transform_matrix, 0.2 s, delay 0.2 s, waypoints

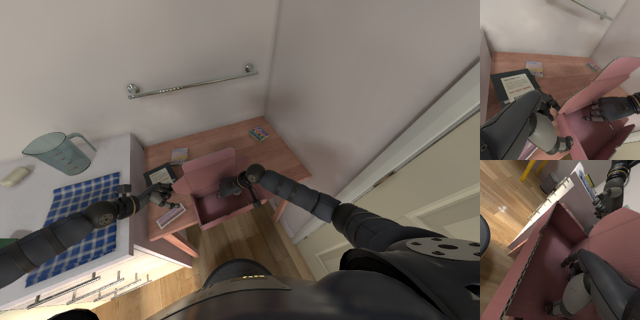R 451 -21 16, 25 0 -97, -4 100 -1, 51, tips 16 3 124, 14 93 125, 6 44 75, -10 40 66, -21 39 60. L 422 176 126, -11 -79 -61, -98 -2 21, 36, tips 15 -11 124, 15 -82 125, 6 -44 75, -10 -41 66, -21 -39 59. Base. Head -10 52. Camera 119 -13 691, 61 -11 -79, -17 -98 0
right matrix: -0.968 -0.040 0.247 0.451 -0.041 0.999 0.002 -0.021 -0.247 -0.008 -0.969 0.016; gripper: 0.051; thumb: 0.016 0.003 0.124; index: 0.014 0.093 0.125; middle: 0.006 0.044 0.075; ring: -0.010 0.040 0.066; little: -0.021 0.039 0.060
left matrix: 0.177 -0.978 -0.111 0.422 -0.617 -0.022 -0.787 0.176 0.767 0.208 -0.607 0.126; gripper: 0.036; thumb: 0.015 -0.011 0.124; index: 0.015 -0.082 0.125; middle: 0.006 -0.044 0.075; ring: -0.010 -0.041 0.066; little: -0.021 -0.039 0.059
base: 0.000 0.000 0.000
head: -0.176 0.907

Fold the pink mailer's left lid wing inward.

right matrix: -0.969 -0.055 0.240 0.455 -0.053 0.998 0.014 -0.024 -0.241 0.001 -0.971 0.002; gripper: 0.033; thumb: 0.012 0.014 0.124; index: 0.015 0.085 0.126; middle: 0.006 0.043 0.075; little: -0.021 0.039 0.059
left matrix: 0.185 -0.982 0.027 0.389 -0.642 -0.142 -0.754 0.148 0.744 0.123 -0.657 0.119; gripper: 0.037; thumb: 0.015 -0.012 0.124
head: -0.187 0.906
